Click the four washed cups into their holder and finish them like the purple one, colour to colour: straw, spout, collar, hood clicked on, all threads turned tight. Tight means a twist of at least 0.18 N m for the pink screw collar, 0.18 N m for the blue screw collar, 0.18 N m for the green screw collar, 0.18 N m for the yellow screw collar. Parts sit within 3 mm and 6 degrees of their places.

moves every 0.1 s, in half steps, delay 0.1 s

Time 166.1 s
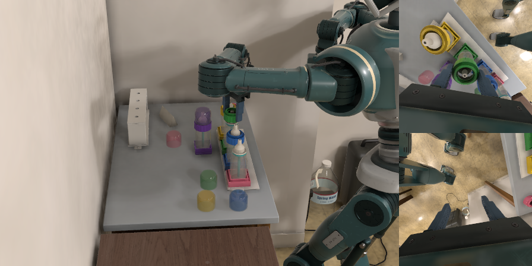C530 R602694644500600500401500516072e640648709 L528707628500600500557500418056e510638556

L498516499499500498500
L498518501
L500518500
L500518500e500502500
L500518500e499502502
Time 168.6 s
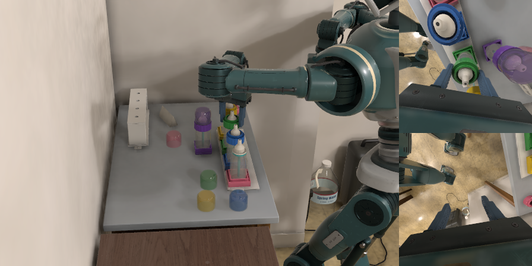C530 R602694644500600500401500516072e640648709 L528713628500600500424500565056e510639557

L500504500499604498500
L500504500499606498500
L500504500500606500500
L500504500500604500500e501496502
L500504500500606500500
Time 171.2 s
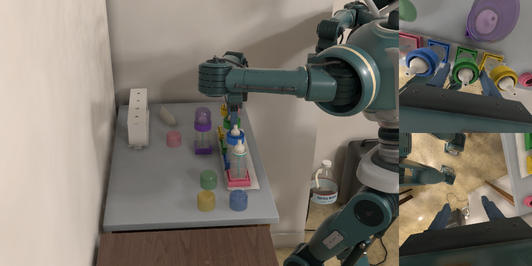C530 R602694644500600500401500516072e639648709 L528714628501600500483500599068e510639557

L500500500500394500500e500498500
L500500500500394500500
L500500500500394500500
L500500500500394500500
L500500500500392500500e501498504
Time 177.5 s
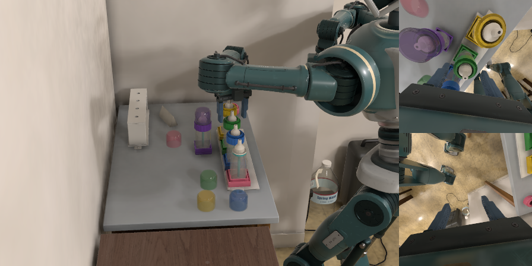C530 R602694644500600500401500516072e639648709 L528708628501600500593500538072e511636557

L498436499500434500500
L496438499500434500500
L494450500499442498500
L494484502499454498500
L496512501500466500500
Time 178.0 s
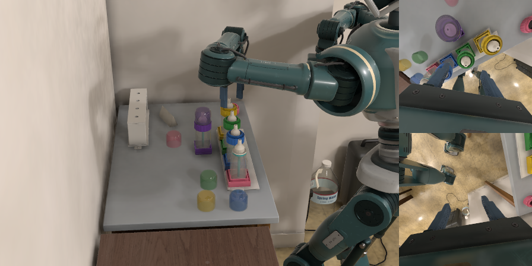C530 R602694644500600500401500516072e640648709 L527693628501600500561499579072e511630554

L498516501498482501500
L500506500
hold
hold
hold
B500500505
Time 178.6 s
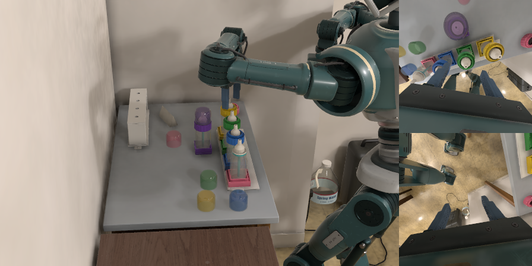C530 R602694644500600500401500516072e640648709 L526694628501600499547500588072e511630555

B499501513
B498502523
B498503532
B497504541
B496505548
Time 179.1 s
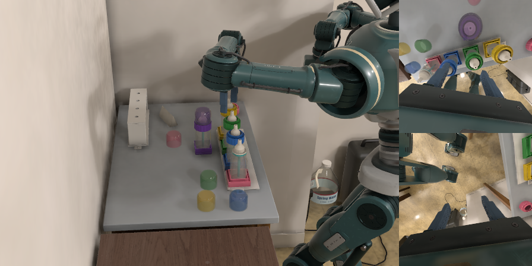C530 R597694640500600500400500508072e627648707 L523694618501600499540500592072e515630541

B496505556
B496505562
B495506567
B495506573
B494506576
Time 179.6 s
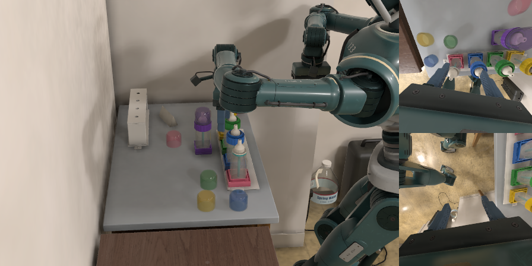C530 R587694627500600499401500488072e605648700 L519695591501600499520500598072e525630516

B494507579
B494507578
B494507580
B494507578
B495507576
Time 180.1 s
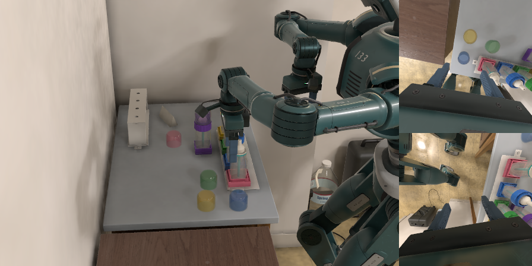C530 R577694606500600500409500459072e572648680 L523695550501600500490500600072e552630481

B495506573
B495506569
B495505563
B496505557
B497504549
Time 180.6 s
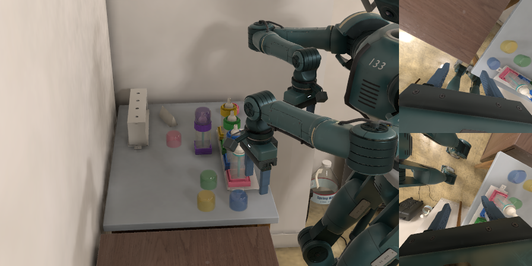C530 R574694583500600500425500434072e546648650 L539694514501600500461500592072e589630454

B497504543
B497503535
B498502525
B499501515
B500501506
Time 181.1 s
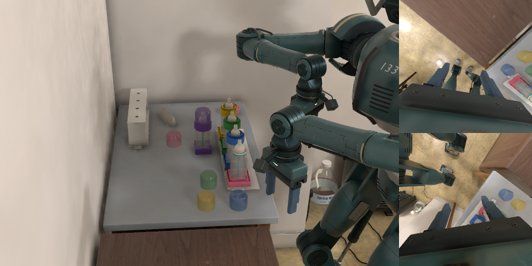C530 R575694572500600500434500425072e540648638 L549694499501600501450500586072e604630448

hold
hold
hold
hold
E486500
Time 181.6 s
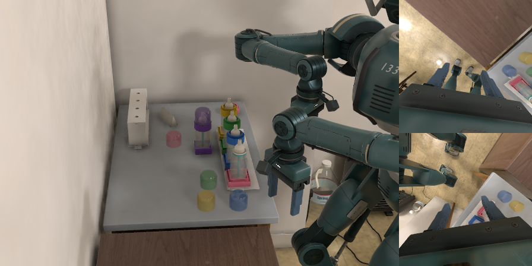C530 R575694572500600500435500424072e539648637 L550694498501600500449500586072e605630448

E459500
E425500
E393500
E372500
E363500
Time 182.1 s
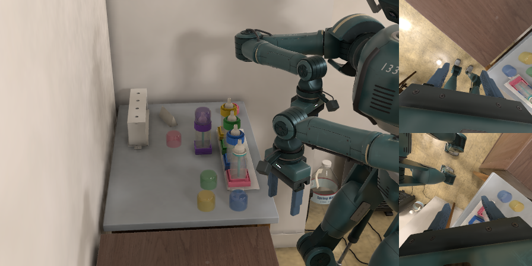C530 R575694572500600500435500424072e539648637 L550694498501600500449500586072e605630448

E368500
E387500
E418500
E453500
hold
